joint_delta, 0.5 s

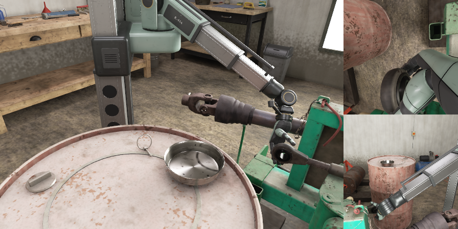R joints 35 61 182 141 -50 -58 -104, 513 -534 697, -5 -98 -21, -27 22 -94, 96, tips 15 -11 123, 21 105 125, 4 105 125, -13 103 122. Torso joints 684. Camera 12 -1285 1313, 7 87 -50, 100 -7 1

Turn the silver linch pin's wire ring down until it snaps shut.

R471501487488505480518500t500501500i500499501m500499500r500500500
